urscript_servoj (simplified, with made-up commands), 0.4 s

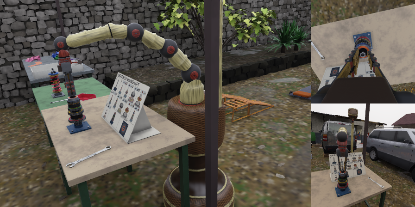R joints 16 39 11 49 0 82 -8, 759 -201 242, -1 1 -100, -13 -99 -1, 29. Torso joints 106. Base. Camera 985 1333 670, -42 -84 -35, -88 48 -7
servoj([0.2731, 0.6769, 0.1855, 0.8588, 0.0061, 1.4270, -0.1412])
rq_move(200)
set_torso([0.106])
set_base([0.000, 0.000, 0.0000])

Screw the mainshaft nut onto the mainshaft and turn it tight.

servoj([0.2731, 0.6747, 0.1863, 0.8615, 0.0076, 1.4216, -1.0639])
